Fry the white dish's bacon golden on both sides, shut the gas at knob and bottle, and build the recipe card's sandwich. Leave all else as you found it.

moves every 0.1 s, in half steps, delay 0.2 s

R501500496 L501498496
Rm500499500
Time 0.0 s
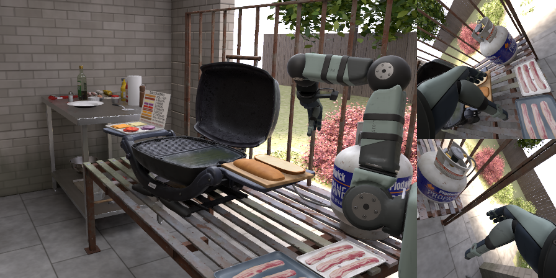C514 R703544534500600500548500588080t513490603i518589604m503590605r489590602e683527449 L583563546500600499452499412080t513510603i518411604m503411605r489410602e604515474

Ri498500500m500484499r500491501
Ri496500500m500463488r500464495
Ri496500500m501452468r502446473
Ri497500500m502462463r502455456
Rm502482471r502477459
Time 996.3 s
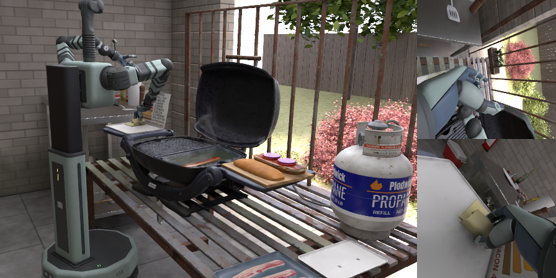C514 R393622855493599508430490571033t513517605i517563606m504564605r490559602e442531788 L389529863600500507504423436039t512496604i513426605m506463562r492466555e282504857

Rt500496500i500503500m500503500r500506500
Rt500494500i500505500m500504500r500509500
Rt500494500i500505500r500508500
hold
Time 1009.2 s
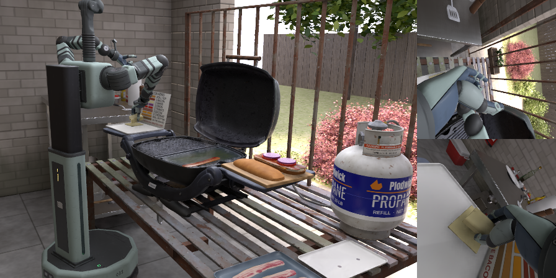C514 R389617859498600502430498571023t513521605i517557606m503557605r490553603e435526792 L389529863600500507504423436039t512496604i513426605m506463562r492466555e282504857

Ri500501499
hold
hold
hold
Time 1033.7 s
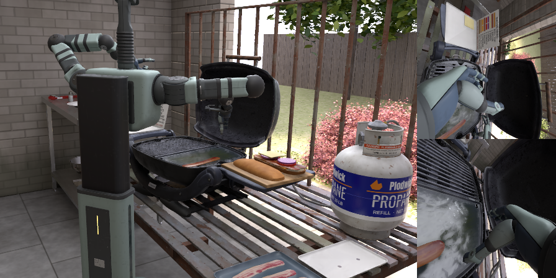C514 R513603727500600501493499600080t513484600i517591603m503595602r489596599e544538639 L430529745593500537524423441039t512496604i513426605m506463562r492466555e329504707

R430500577502464500500
R430500577500466500500e460504588
R431500574500466500500
R435500570502466500500
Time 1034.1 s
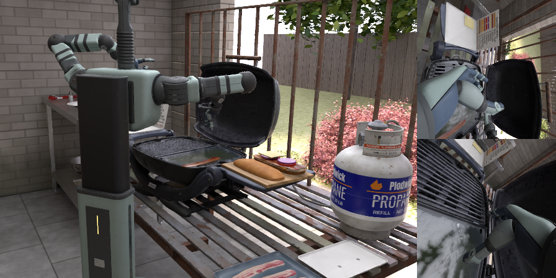C514 R500603742500600501469499595080t513484600i517591603m503595602r489596599e536537658 L430529745593500537524423441039t512496604i513426605m506463562r492466555e329504707

R446498556502474500500
R462498539500482500500
R481498519500490502500
hold
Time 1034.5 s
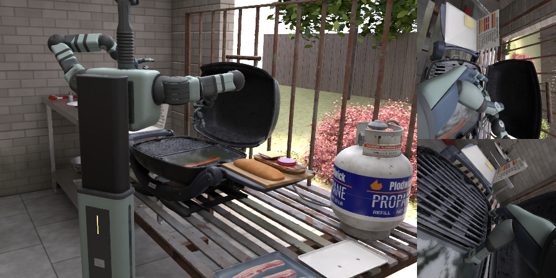C514 R488603755500600501451499587080t513484600i517591603m503595602r489596599e527537672 L430529745593500537524423441039t512496604i513426605m506463562r492466555e329504707

R501500496502500500500
hold
hold
hold
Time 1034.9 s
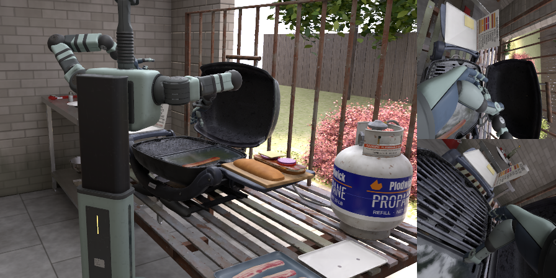C514 R488603756499600502449498586080t513484600i517591603m503595602r489596599e526537673 L430529745593500537524423440039t512496604i513426605m506463562r492466555e329504707

hold
hold
R501500496
hold
hold
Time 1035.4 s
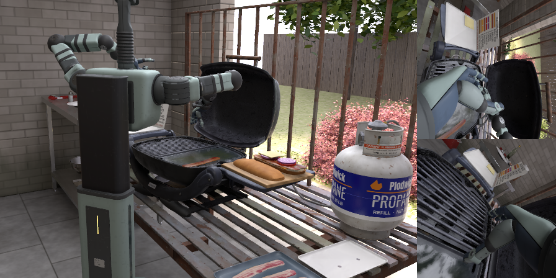C514 R488603756499600502449498586080t513484600i517591603m503595602r489596599e526537673 L430529745593500537524423441039t512496604i513426605m506463562r492466555e329504707

hold
B501502500
B505506502
B510513504
B514521506
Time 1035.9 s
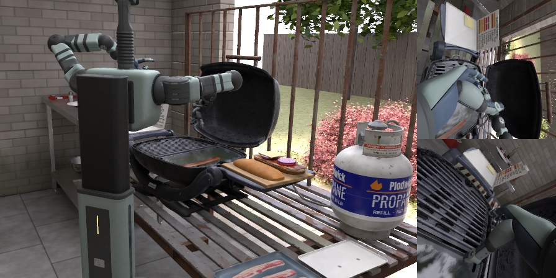C514 R488603756499600502449498586080t513484600i517591603m503595602r489596599e526537674 L430529745593500537524423440039t512496604i513426605m506463562r492466555e328504708

B519529508
B524535511
B528540512
B531545513
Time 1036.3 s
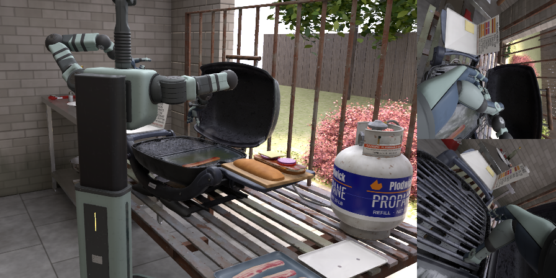C514 R476604770499600502447498585080t513484600i517591603m503595602r489596599e516537689 L418529758592500540525423441039t512496604i513426605m506463562r492466555e318504718

B533550514
B535553515
B537555516
B539556517
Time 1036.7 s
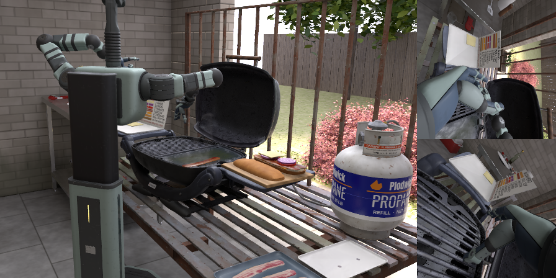C514 R458604791499600502444498583080t513484600i517591603m503595602r489596599e498537714 L401529776590500543527423442039t512496604i513426605m506463562r492466555e300504734

B539557517
B539558517
B538556516
B537554516
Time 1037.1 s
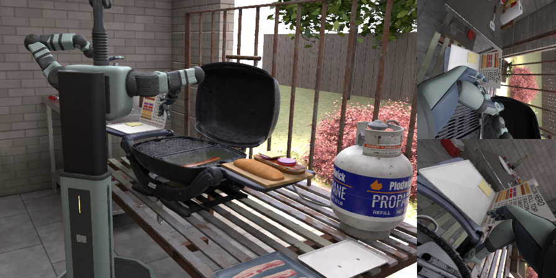C514 R432604817499600502440498580080t513484600i517591603m503595602r489596599e476537743 L375529800588500547530423444039t512496604i513426605m506463562r492466555e277504753

B534551515
B532548514
B529542512
B525537511
